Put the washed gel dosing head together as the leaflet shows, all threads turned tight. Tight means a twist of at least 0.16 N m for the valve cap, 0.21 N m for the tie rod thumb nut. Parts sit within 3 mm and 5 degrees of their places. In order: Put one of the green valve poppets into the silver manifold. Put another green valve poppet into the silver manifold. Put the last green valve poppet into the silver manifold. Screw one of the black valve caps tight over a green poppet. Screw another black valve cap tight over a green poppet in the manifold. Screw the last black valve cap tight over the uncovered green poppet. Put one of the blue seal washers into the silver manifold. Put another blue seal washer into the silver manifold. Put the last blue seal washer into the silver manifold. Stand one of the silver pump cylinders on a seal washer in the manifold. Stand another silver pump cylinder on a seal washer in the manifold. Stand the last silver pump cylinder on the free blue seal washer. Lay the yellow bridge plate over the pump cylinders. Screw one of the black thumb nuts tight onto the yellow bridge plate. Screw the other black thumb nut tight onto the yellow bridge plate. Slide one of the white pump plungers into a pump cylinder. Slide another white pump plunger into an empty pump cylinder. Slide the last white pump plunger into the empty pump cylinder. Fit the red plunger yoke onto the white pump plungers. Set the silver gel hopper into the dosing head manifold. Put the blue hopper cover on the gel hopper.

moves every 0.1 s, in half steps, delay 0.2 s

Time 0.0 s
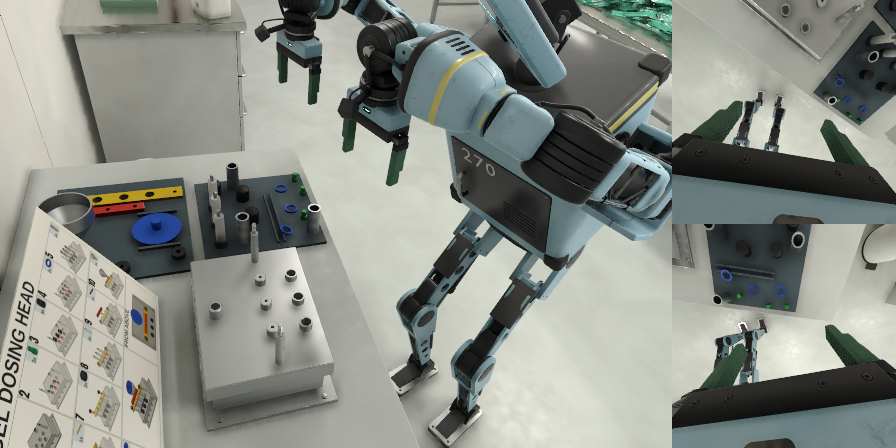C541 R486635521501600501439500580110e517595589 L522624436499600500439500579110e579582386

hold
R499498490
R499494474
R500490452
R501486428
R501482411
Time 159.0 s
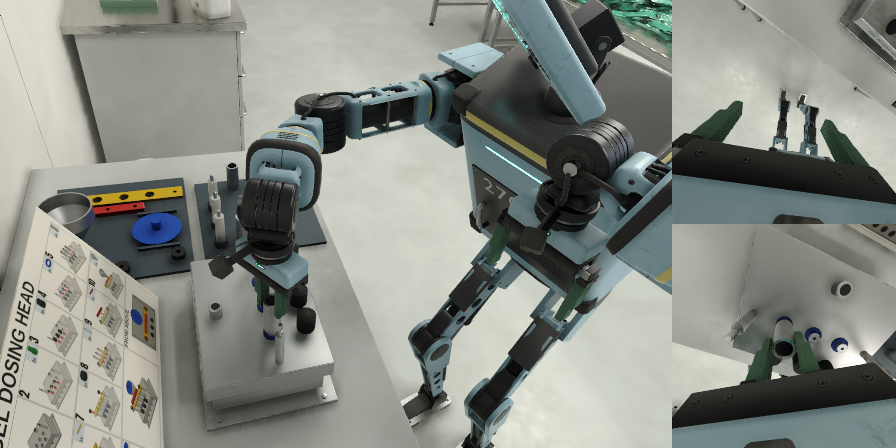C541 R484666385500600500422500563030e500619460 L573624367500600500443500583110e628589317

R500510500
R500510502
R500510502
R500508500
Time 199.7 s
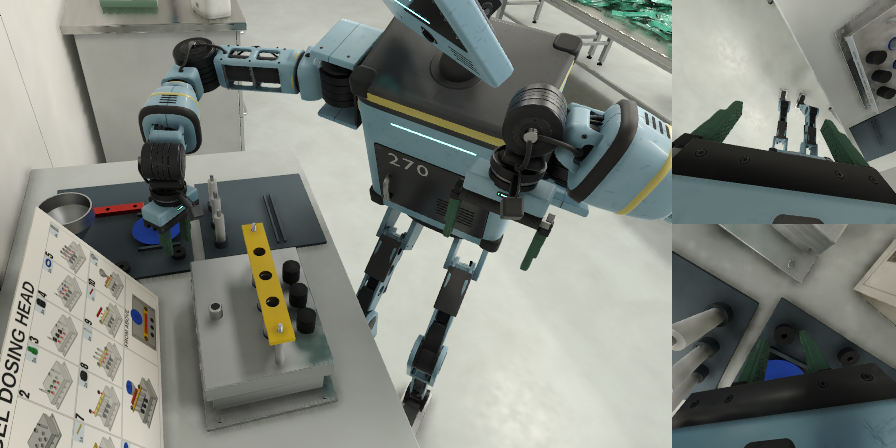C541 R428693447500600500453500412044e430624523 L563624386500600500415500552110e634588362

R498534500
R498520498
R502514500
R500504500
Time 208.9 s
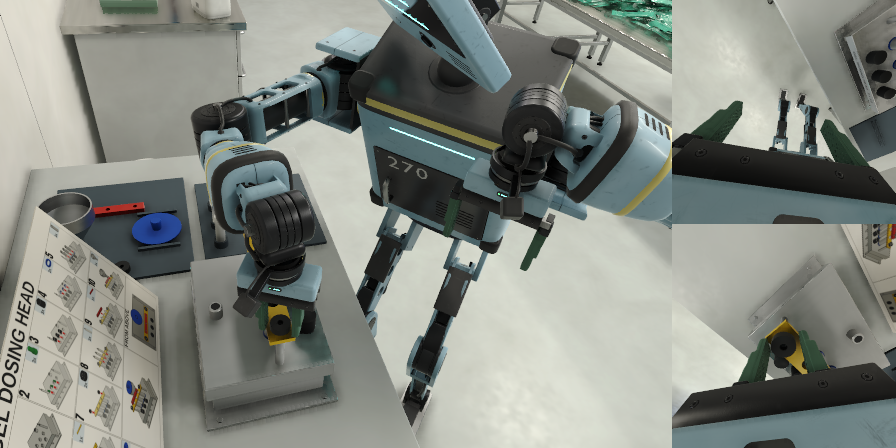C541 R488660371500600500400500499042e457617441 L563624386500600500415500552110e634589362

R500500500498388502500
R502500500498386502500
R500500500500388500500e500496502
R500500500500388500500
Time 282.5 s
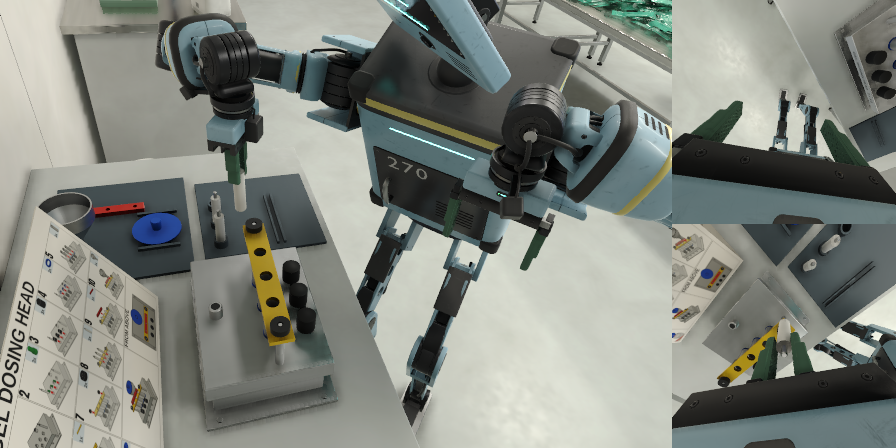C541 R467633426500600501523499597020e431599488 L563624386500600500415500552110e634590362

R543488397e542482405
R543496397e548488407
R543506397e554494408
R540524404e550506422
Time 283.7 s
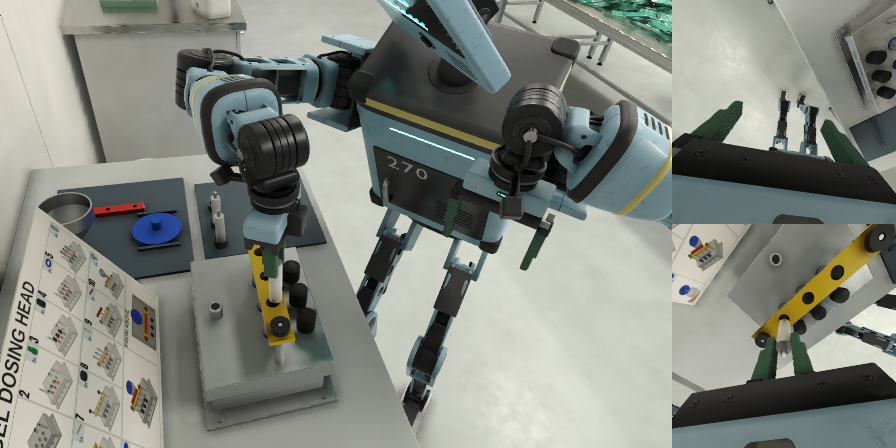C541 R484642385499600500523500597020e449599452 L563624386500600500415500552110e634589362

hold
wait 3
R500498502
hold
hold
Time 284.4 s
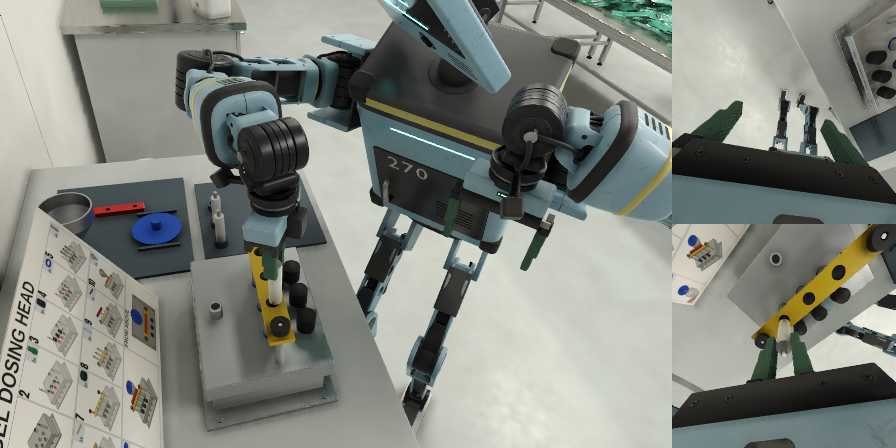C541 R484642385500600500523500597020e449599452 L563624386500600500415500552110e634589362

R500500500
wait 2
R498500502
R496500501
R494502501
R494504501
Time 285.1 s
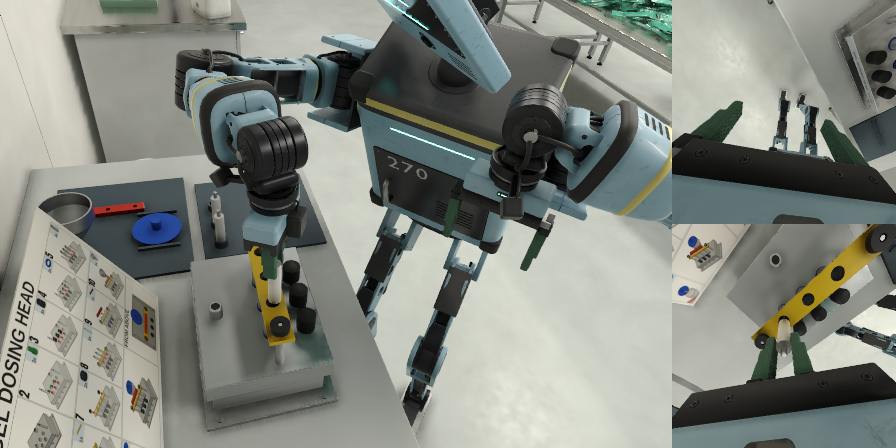C541 R484642385500600500523500597020e448599453 L563624386500600500415500552110e634589362

R496506501
R500508502
R500510500
R500510500
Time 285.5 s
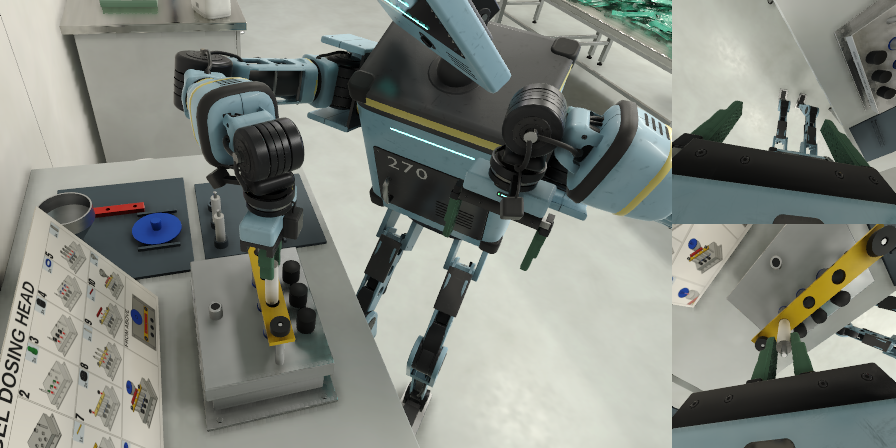C541 R483643385500600500523500597020e448600453 L563624386500600500415500552110e634589362

R500508500
R500508500
R500510500
R500510500
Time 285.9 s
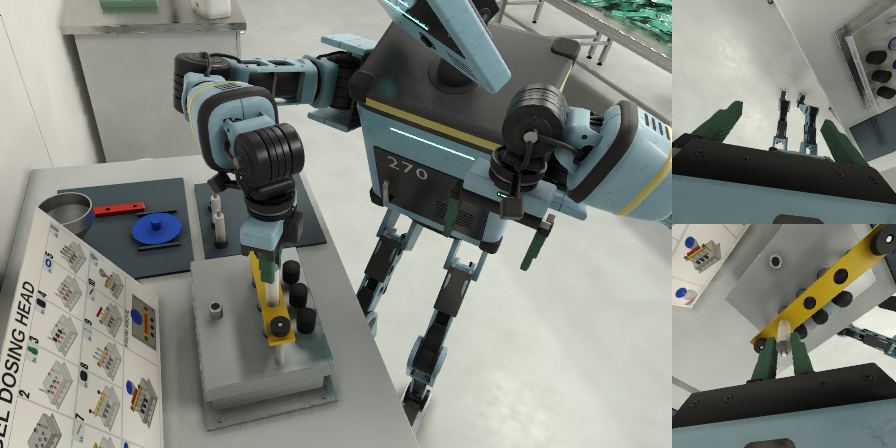C541 R483645385500600500523500597020e447601453 L563624386500600500415500552110e634589362

R500508500
R500508500
hold
hold
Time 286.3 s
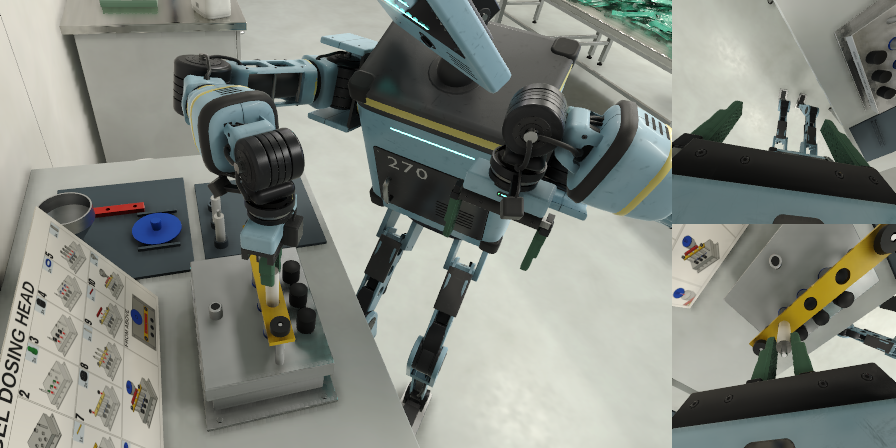C541 R483647385500600500523500597020e447602453 L563624386500600500415500552110e634589362

hold
R498520500
R498538500
R500550500
R500558500
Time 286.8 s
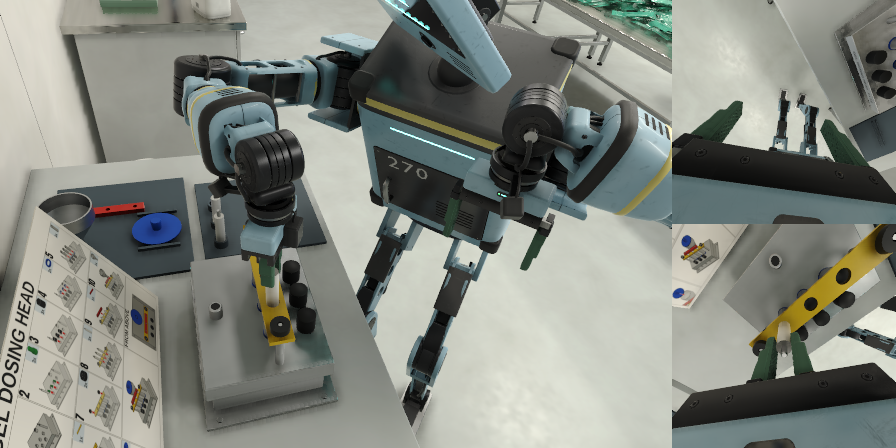C541 R483648385500600500523500597020e447603453 L563624386500600500415500552110e634589362

R498558500
R498556500e496524499
R498544500e498512500
R498534500e498514500
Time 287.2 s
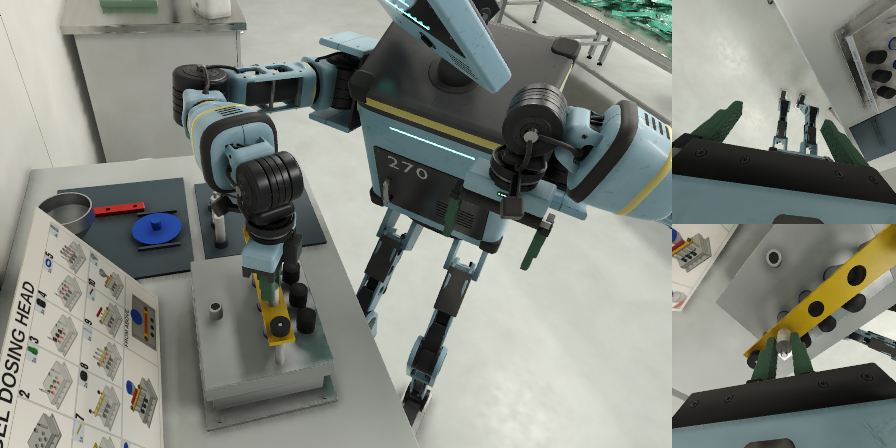C541 R483658385500600500523500597020e446608453 L563624386500600500415500552110e634589362

R498516500e498508502
R498510500e498502504
R498508500
hold
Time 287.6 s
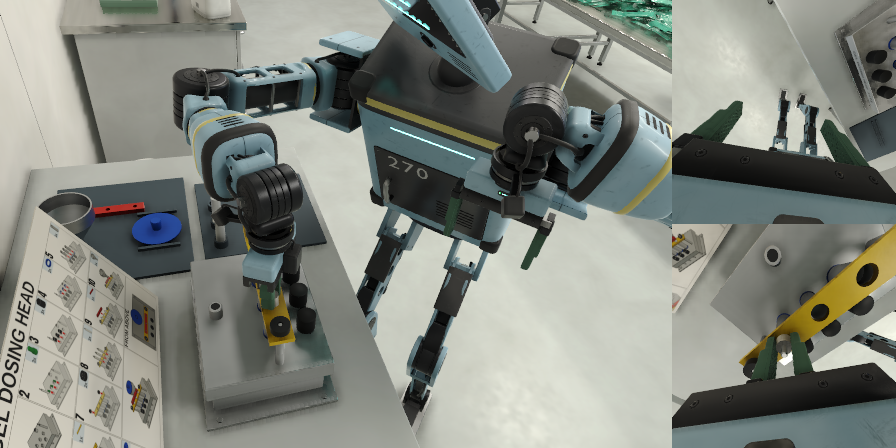C541 R483660385500600500523500597020e446608453 L563624386500600500415500552110e634589362

hold
R500500500
hold
hold
hold
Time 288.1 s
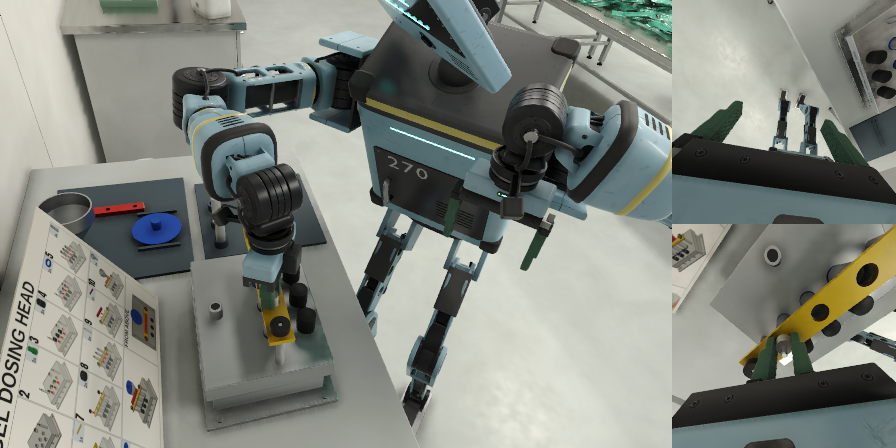C541 R483660385500600500523500597020e446608453 L563624386500600500415500552110e634589362

R500500500500500500510
hold
hold
hold
R500494500
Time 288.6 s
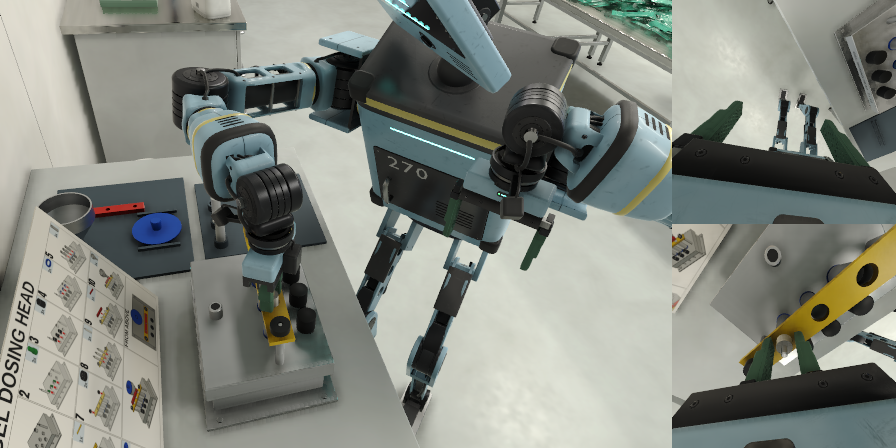C541 R483660385500600500523500597030e446608453 L563624386500600500415500552110e634589362

R498480500
R498456504
R494428515
R486416534
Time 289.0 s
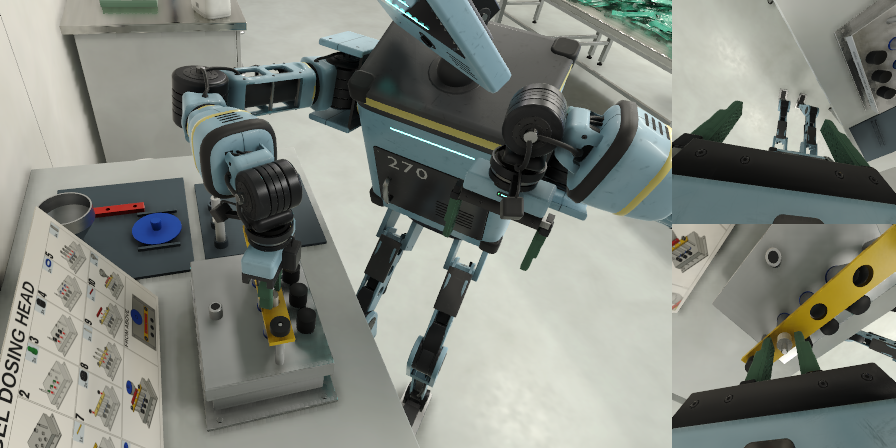C541 R483654386500600500523500597030e446606453 L563624386500600500415500552110e634589362

R474432561
R463462584e456480577
R456494595
R455516599
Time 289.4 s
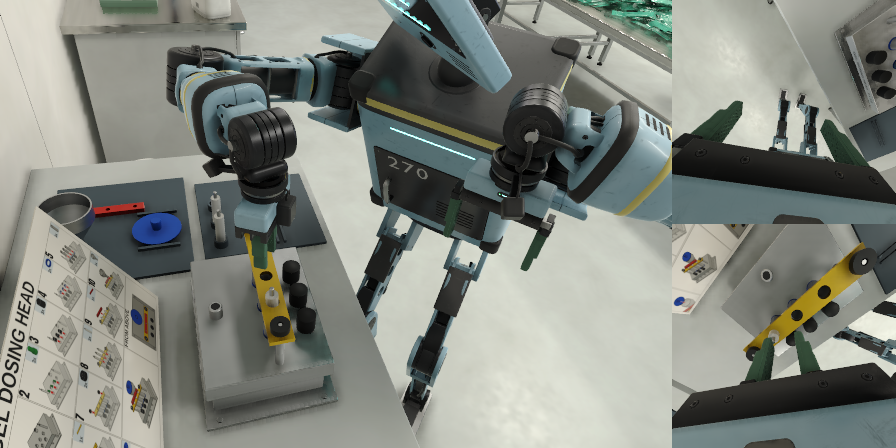C541 R478642397500600500523500597030e440600464 L563624386500600500415500552110e634589362

R455526601
R457526599500500500503
R457526597
R457526599
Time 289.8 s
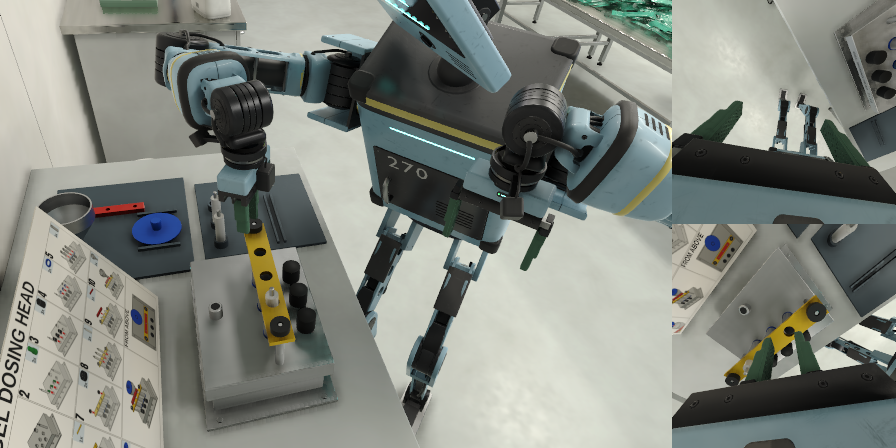C541 R469646419500600499523501597033e431604485 L563624386500600500415500552110e634589362

R455526599502500500500e485522613
R455526599e497522617
R457524597e505522616
R457526599
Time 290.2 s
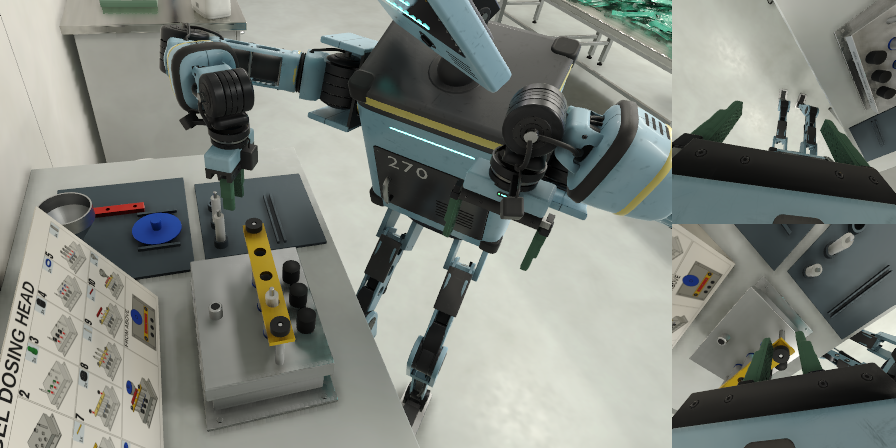C541 R459651440500600499523501597033e428609510 L563624386500600500415500552110e634589362

R455526597
R457532597
R460540594
R464550580502500502500
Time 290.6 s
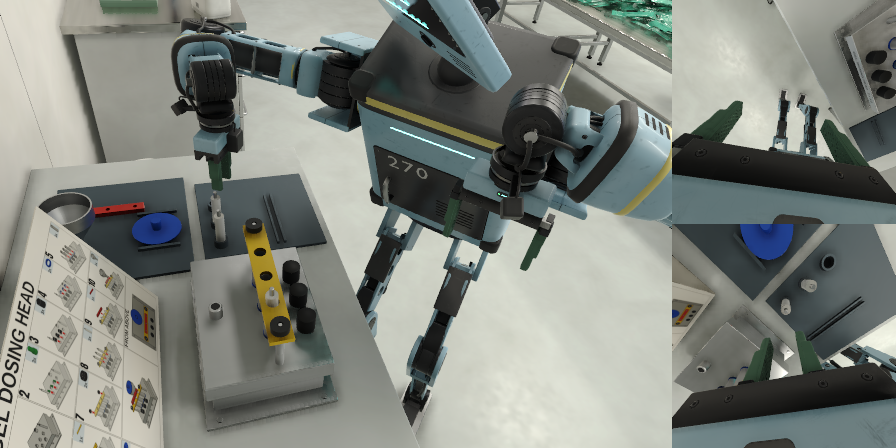C541 R450657461501600500523500597033e433615536 L563624386500600500415500552110e634589362

R475556555
R486552530
R493538511
R498524504
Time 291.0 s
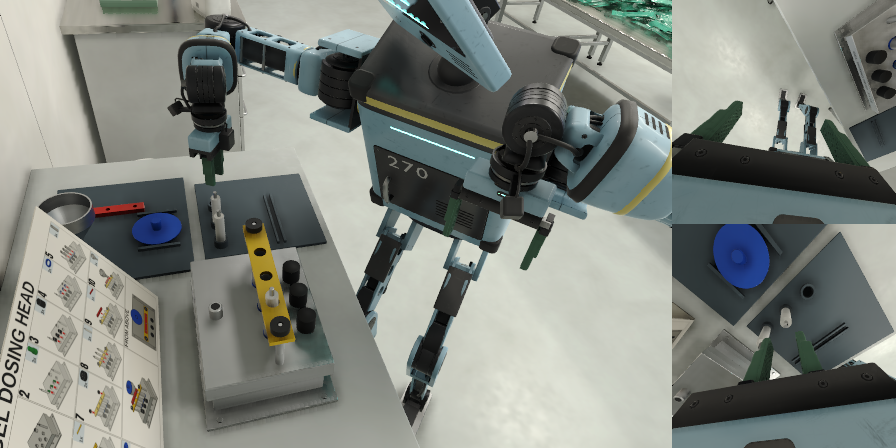C541 R444668474500600500522500597033e441618551 L563624386500600500415500552110e634589362

R500512500
R500506500
hold
hold
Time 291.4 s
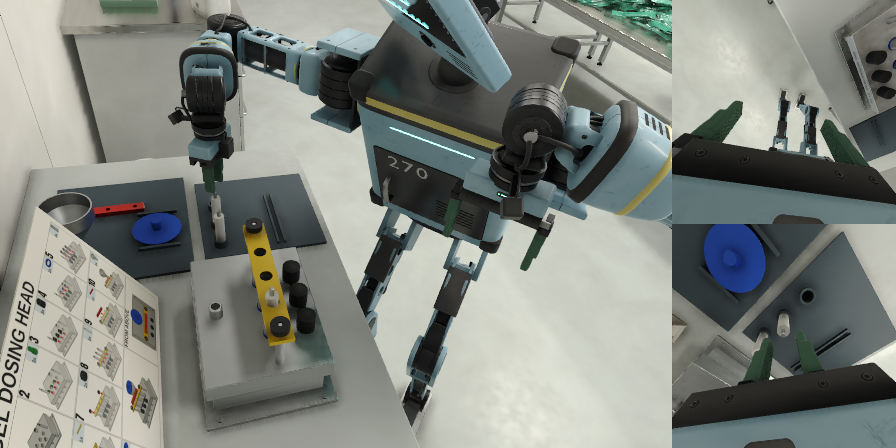C541 R444672475500600500522500597033e442618552 L563624386500600500415500552110e634589362

hold
R498516500e498506500
R498532498e498506500
R498544498e498504500
R500548500e498502500
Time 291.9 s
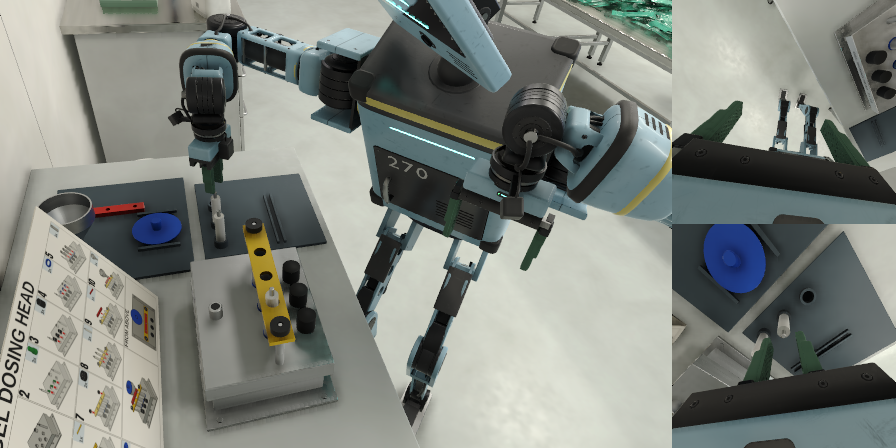C541 R444674475500600500522500597033e441619552 L563624386500600500415500552110e634590362

R500538500e498502500
R500522500e500500500
R500510500e500500500
Re500500500
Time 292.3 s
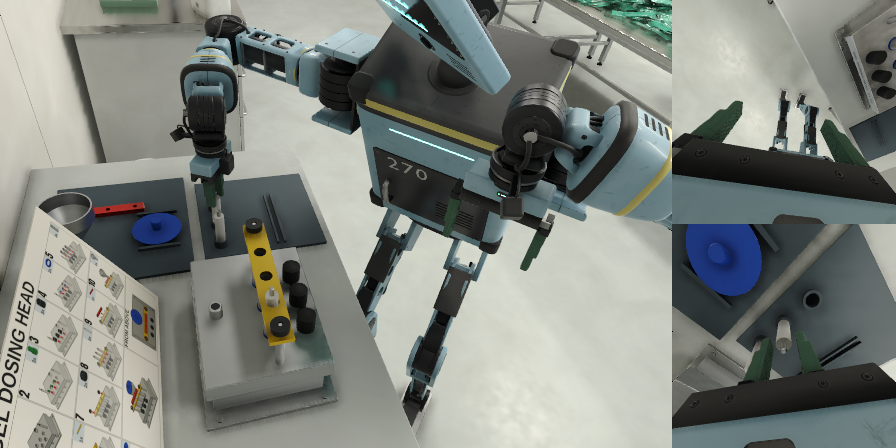C541 R444683474500600500522500597033e441619551 L563624386500600500415500552110e634589362

hold
R500498500500500500479
hold
hold
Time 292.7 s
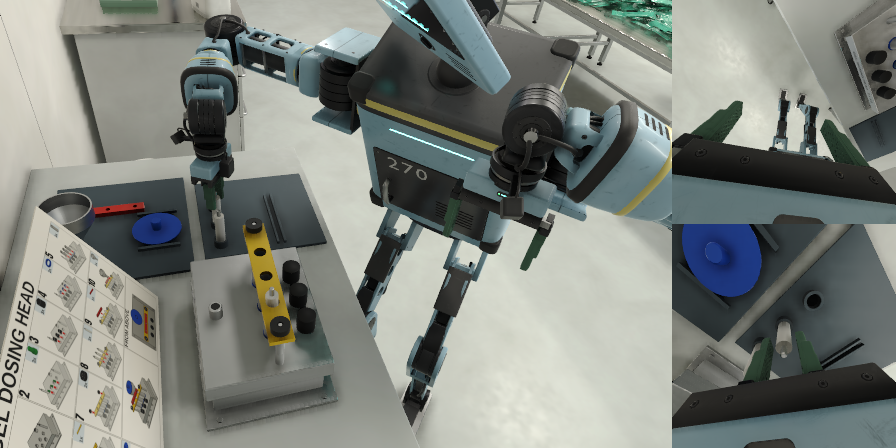C541 R444684474500600500522500597031e441619551 L563624386500600500415500552110e634590362

hold
hold
hold
R500480500
R500458498
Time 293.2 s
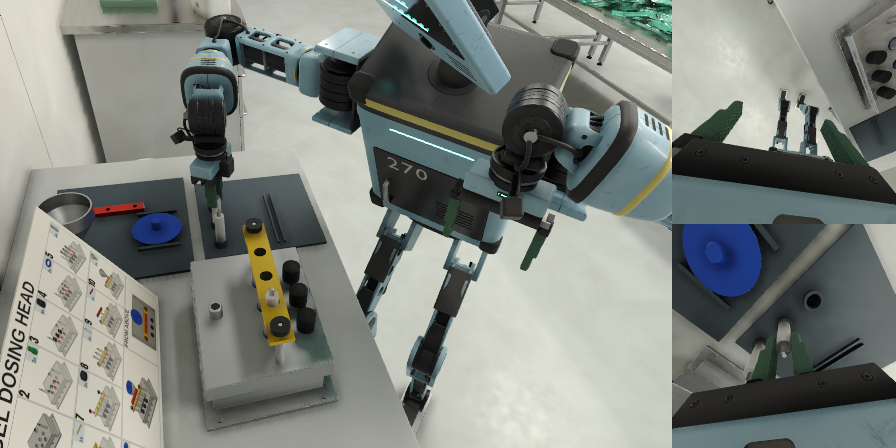C541 R444683474500600500522500597020e441619551 L563624386500600500415500552110e634590362

R503430494
R507408491
R513398479500498500500
R516400466
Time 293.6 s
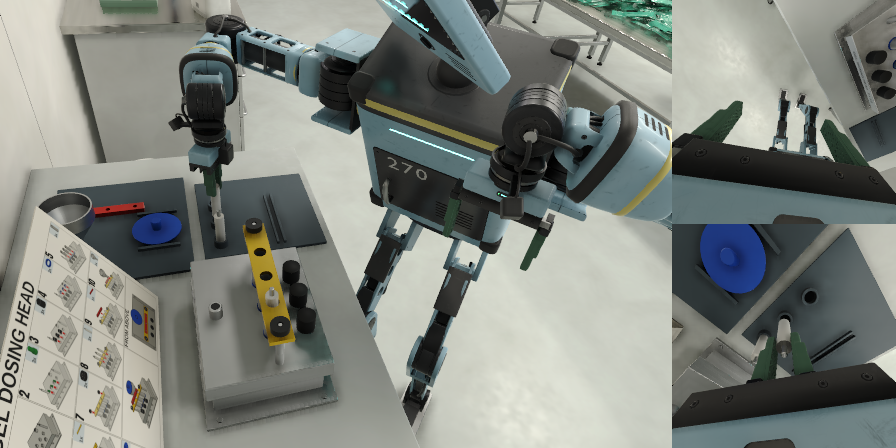C541 R444670473500600500523500597020e441618551 L563624386500600500415500552110e634590362

R522408450500496498500
R530416439500494498500e463472415
R535426428e464460405 Le502494502
R538438420500496500500
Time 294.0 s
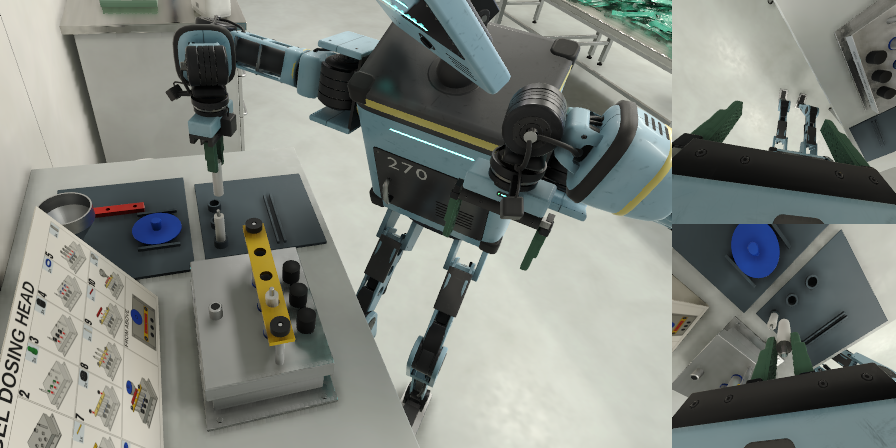C541 R450647462500600500519500598020e433615537 L563624386500600500415500552110e634589362

R541450415500496500500
R544456411498496500500
R544464407498494500500
R544470405
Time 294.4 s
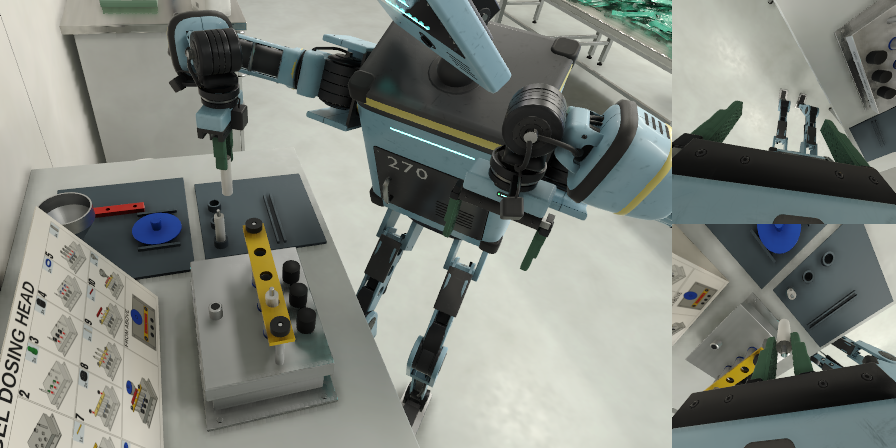C541 R458638445500600500517500599020e428606513 L563624386500600500415500552110e634589363

R544474405500496500500e514464391
R547476403500496500500e521464396
R547482403498494500500e527472403
R547490403
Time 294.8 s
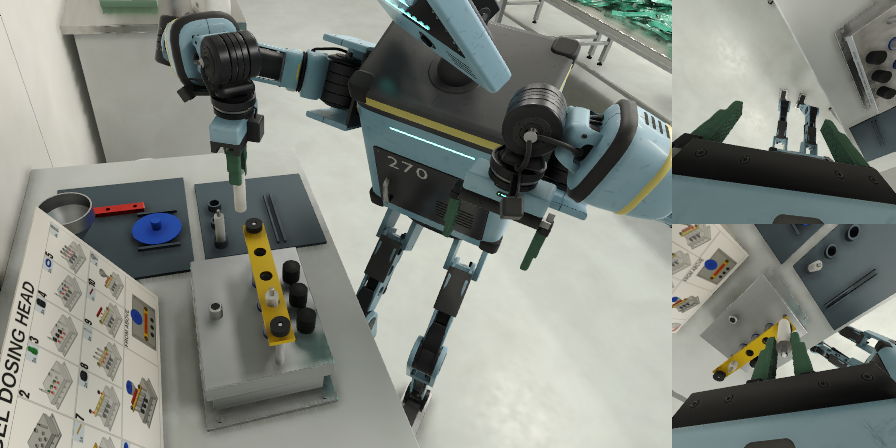C541 R469631422500600501513499599020e431598489 L563624386500600500415500552110e634589363

R544502405500496500500
R541520413500496500500
R530538437
R517548464
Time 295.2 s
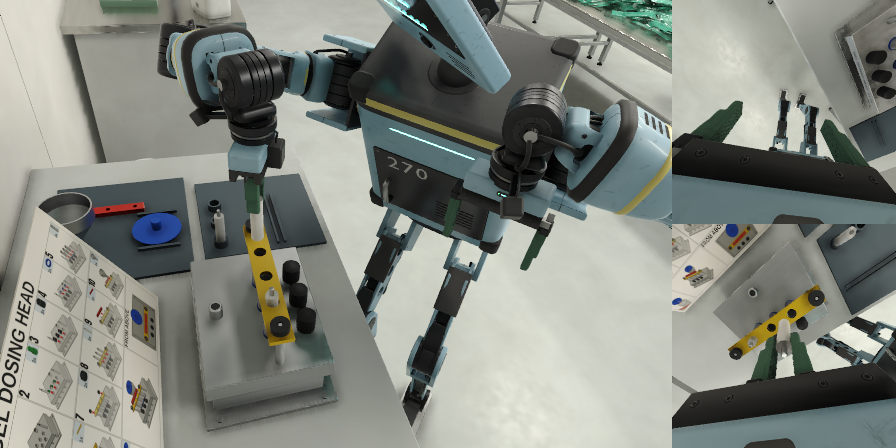C541 R477632404500600501510499599020e439596469 L563624386500600500415500552110e634589363

R504540486
R501528496
R500516502
R500508502
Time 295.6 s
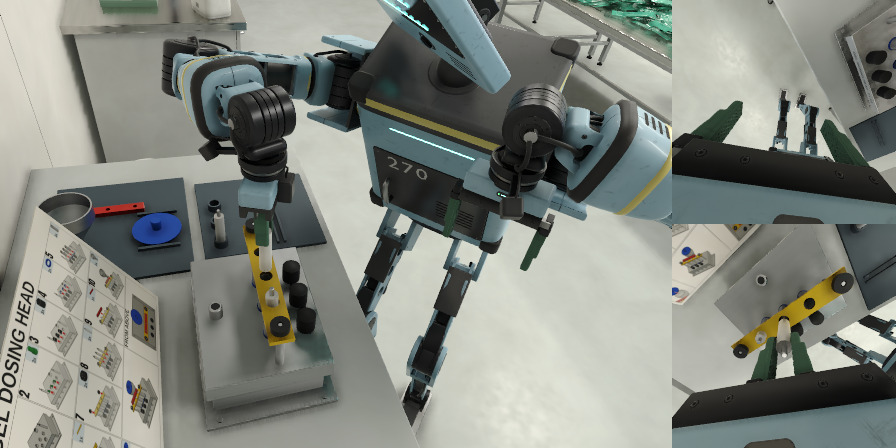C541 R479640400500600500510500599020e440600465 L563624386500600500415500552110e634589363

R498502500
hold
R500500500
hold
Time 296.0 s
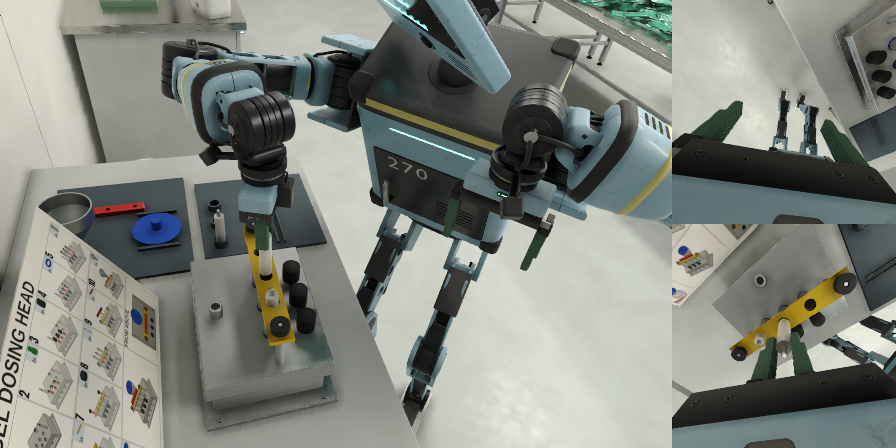C541 R479642400500600500510500599020e439600465 L563624386500600500415500552110e634589363

R500500500
R498502500
R498504500
R498506500
R500510500
R500510500
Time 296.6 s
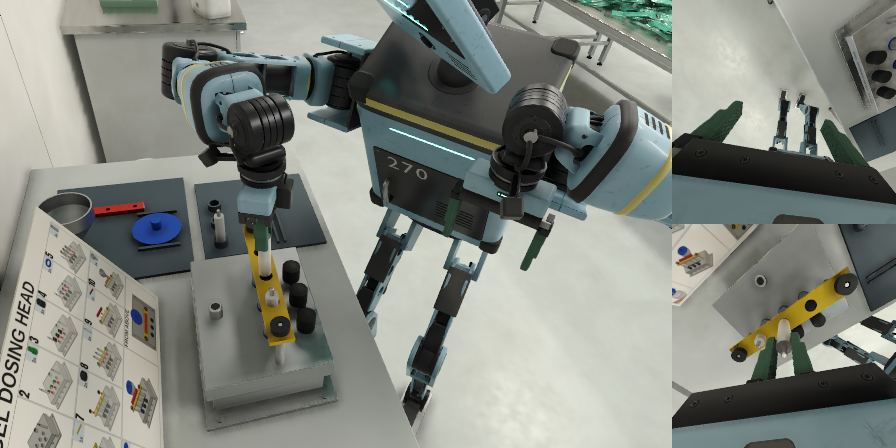C541 R479643400500600500510500599020e439601465 L563624386500600500415500552110e634589363

R500510500
R500510500e500498502
R500512500
R500512500
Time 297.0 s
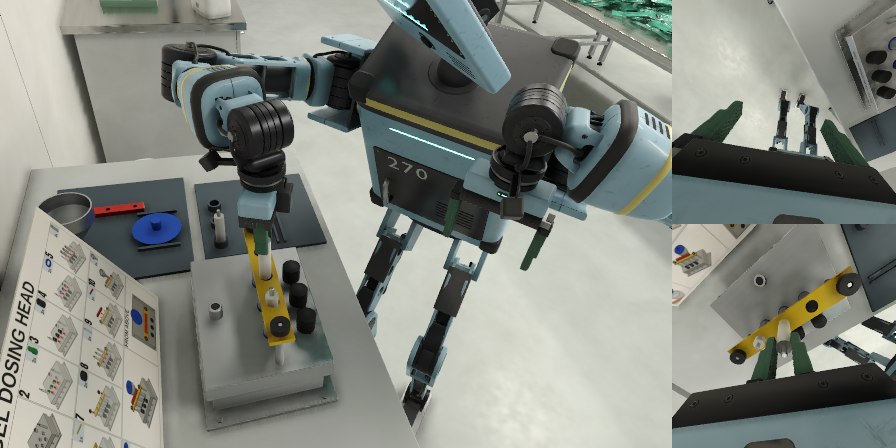C541 R479645400500600500510500599020e439602465 L563624386500600500415500552110e634589363

R498512500
R498510500
R498510500
hold
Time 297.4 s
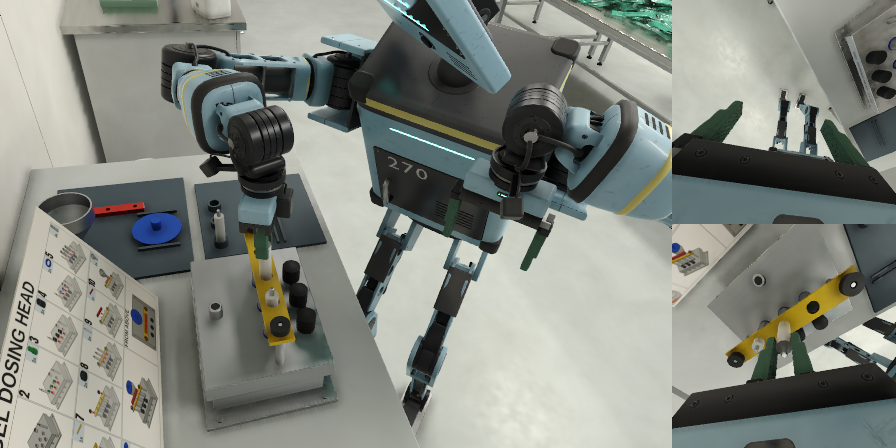C541 R479647400500600500510500599020e439602465 L563624386500600500415500552110e634589363

R498508500
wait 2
R498524500
R498540500
R498552500
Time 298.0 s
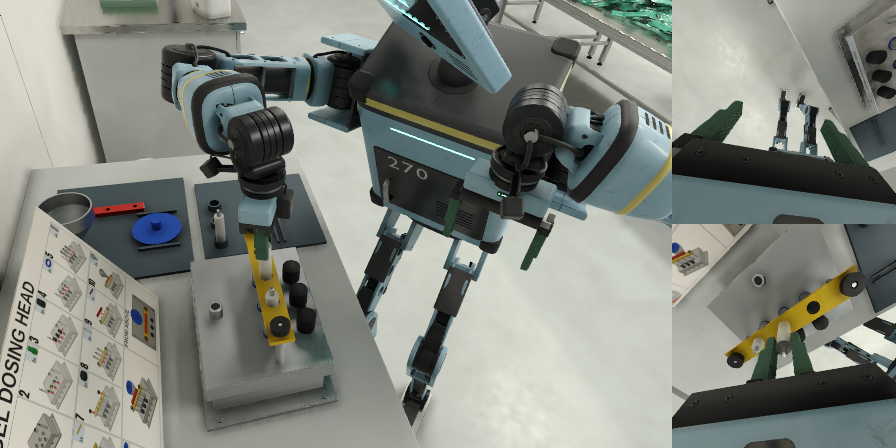C541 R479647400500600500510500599020e439603465 L563624386500600500415500552110e634589363

R498558500
R498560500
R498558500
R496550499
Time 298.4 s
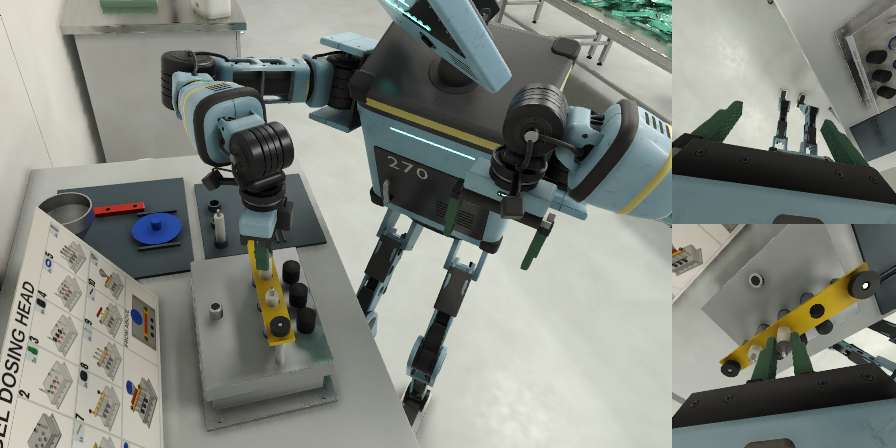C541 R479657400500600500510500599020e438607465 L563624386500600500415500552110e634589363

R496536501
R496518501
R496512501
hold
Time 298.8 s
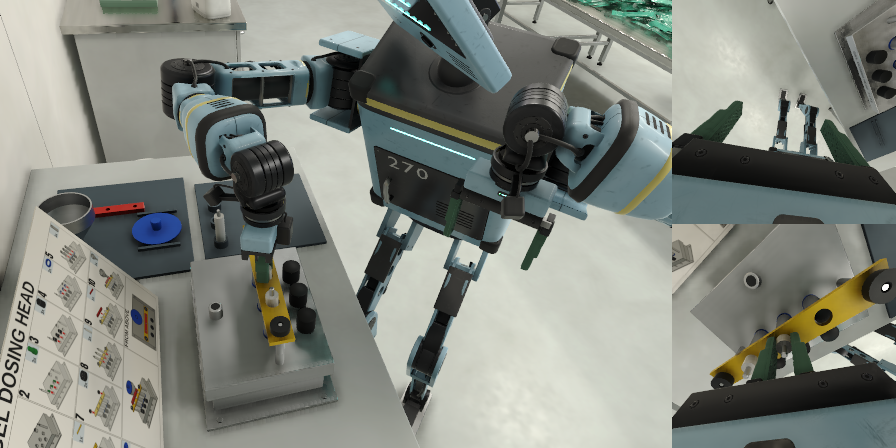C541 R479661400500600499510501600020e438610465 L563624386500600500415500552110e634589363

hold
hold
R498500500500500500500
hold
hold
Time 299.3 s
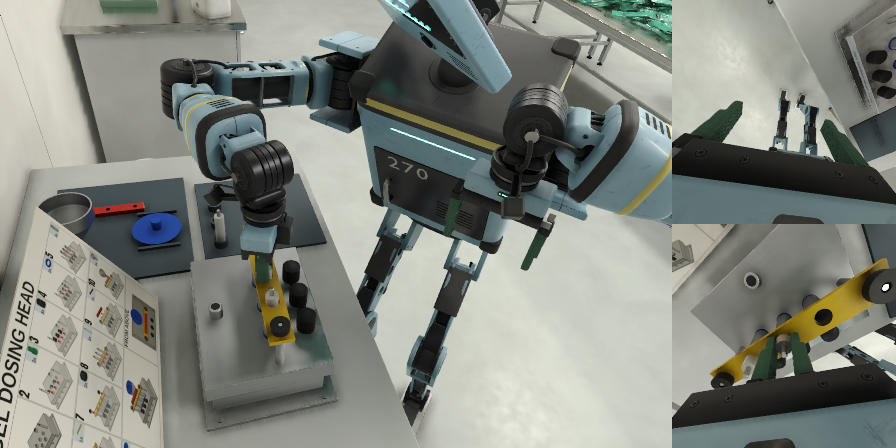C541 R479661400500600499510501600020e438610465 L563624386500600500415500552110e634589363

hold
R500500500
hold
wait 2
R500500500500500500510
